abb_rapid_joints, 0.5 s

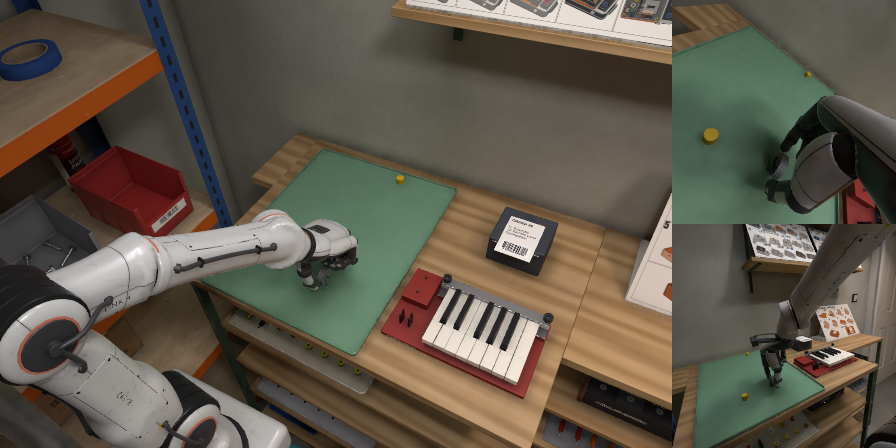R joints 7 -16 141 3 20 -15, 492 -21 917, 1 0 -100, 100 -6 1, 30, tips 21 31 176, 22 103 178, 9 62 106, -14 57 94, -30 56 84. Torso joints 443. Base. Camera -86 -450 1801, 58 38 -71, 47 -88 -9
MoveAbsJ [6.9,-15.9,141.5,2.7,19.6,-14.8], vmax, fine, tool0;
g_MoveTo 30.5;
Set_thumb [21.1,30.6,176.4];
Set_index [21.8,102.8,178.1];
Set_middle [8.7,61.9,105.6];
Set_ring [-14.1,57.2,93.5];
Set_little [-30.5,55.7,84.5];
Set_torso [443.1];
Set_base [0.0,0.0,0.0];

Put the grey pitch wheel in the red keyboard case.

g_MoveTo 4.2;
Set_thumb [22.2,43.3,174.9];
Set_index [22.4,89.4,176.8];
Set_middle [8.7,61.7,101.4];
Set_ring [-14.1,57.2,89.6];
Set_little [-29.5,55.7,80.4];
Set_base [0.1,-0.1,0.0];
